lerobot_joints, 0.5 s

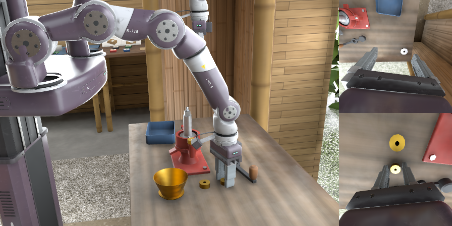R joints -13 78 10 64 1 28 -16, 523 -79 16, 0 1 -100, -49 87 1, 37. L joints 18 19 26 87 0 49 -18, 454 320 318, 0 0 -100, 0 100 0, 94. Torso joints 832. Base. Camera 453 -956 552, -9 93 -35, 100 8 -5
{"right_j1.pos": -13.2, "right_j2.pos": 77.6, "right_j3.pos": 9.8, "right_j4.pos": 64.3, "right_j5.pos": 0.7, "right_j6.pos": 28.3, "right_j7.pos": -16.4, "right_grip.pos": 39, "left_j1.pos": 18.3, "left_j2.pos": 18.7, "left_j3.pos": 25.6, "left_j4.pos": 86.9, "left_j5.pos": -0.4, "left_j6.pos": 48.9, "left_j7.pos": -18.0, "left_grip.pos": 100, "t1.pos": 832.1, "forward.pos": 0.0, "left.pos": 0.0, "turn_left.pos": 0.0}

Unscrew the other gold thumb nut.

{"right_j1.pos": -13.2, "right_j2.pos": 73.7, "right_j3.pos": 10.3, "right_j4.pos": 67.3, "right_j5.pos": 0.7, "right_j6.pos": 28.6, "right_j7.pos": -9.8, "right_grip.pos": 39, "left_j1.pos": 18.3, "left_j2.pos": 18.7, "left_j3.pos": 25.6, "left_j4.pos": 86.9, "left_j5.pos": -0.4, "left_j6.pos": 48.8, "left_j7.pos": -18.0, "left_grip.pos": 100, "t1.pos": 832.2, "forward.pos": -0.2, "left.pos": 0.0, "turn_left.pos": 0.0}
